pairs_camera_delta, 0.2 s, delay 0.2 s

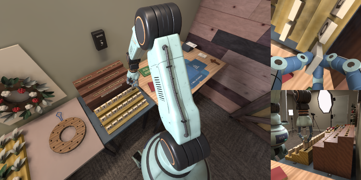R -14 -47 832, 0 59 81, -63 -63 45, 6, tips 0 -13 146, 5 8 143, -6 8 144. Base. Camera 790, 0 -59 -80

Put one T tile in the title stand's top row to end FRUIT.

position x=-34 y=-74 z=-21 rotation rx=+2.5 ry=-1.5 rz=+1.1 grip=+17 thumb thumb_x=+0 thumb_y=+28 thumb_z=-19 index index_x=-21 index_y=-22 index_z=-22 middle middle_x=+23 middle_y=-21 middle_z=-22 | base forward=+0 left=+0 turn_left=+0.0
